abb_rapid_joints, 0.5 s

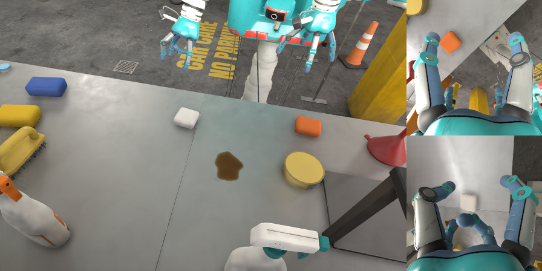R joints 72 66 -54 111 69 -100 -69, 505 -322 161, 36 -23 -90, -50 77 -40, 17, tips 0 -48 123, 60 0 123, 0 -17 79, -60 0 123. L joints 101 29 -66 73 -80 102 -24, 487 47 234, 0 0 -100, 0 -100 0, 126, tips 0 73 123, 73 0 123, 0 -73 123, -73 0 123. Torso joints 467. Camera 1163 -135 595, -65 -8 -76, -19 98 5
T_ROB_R: MoveAbsJ [71.6,66.1,-54.0,111.2,68.6,-99.6,-69.4], vmax, fine, tool0;
T_ROB_R: g_MoveTo 17.2;
T_ROB_R: Set_thumb [0.0,-47.9,123.3];
T_ROB_R: Set_index [59.5,0.0,123.3];
T_ROB_R: Set_middle [0.0,-17.3,79.0];
T_ROB_R: Set_ring [-59.5,0.0,123.3];
T_ROB_L: MoveAbsJ [101.2,29.5,-66.0,73.0,-79.8,102.2,-23.6], vmax, fine, tool0;
T_ROB_L: g_MoveTo 126.1;
T_ROB_L: Set_thumb [0.0,72.7,123.1];
T_ROB_L: Set_index [72.8,0.0,123.1];
T_ROB_L: Set_middle [0.0,-72.8,123.1];
T_ROB_L: Set_ring [-72.8,0.0,123.1];
Set_torso [466.8];

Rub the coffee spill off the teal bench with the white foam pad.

T_ROB_R: MoveAbsJ [73.8,63.1,-58.6,114.6,56.3,-94.7,-80.6], vmax, fine, tool0;
T_ROB_R: g_MoveTo 16.9;
T_ROB_R: Set_thumb [0.0,-48.3,123.5];
T_ROB_R: Set_index [59.6,0.0,123.3];
T_ROB_R: Set_middle [0.0,-17.2,79.6];
T_ROB_R: Set_ring [-59.6,0.0,123.3];
